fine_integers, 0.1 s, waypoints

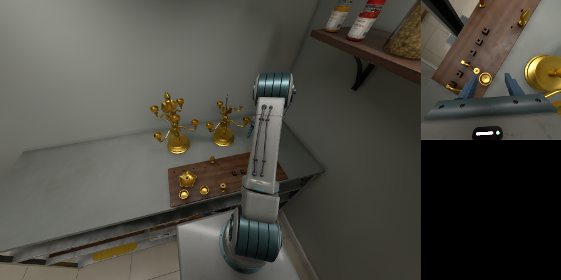R 502 -246 140, -23 33 -92, 81 58 0, 62. Base. Camera 0 131 783, 65 -16 -75, -24 -97 0
50186,-24623,13965,-12575,-24584,-2699,6197,0,0,0

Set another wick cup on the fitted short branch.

48802,-26544,6964,-10071,-26210,-1845,6197,0,0,-1
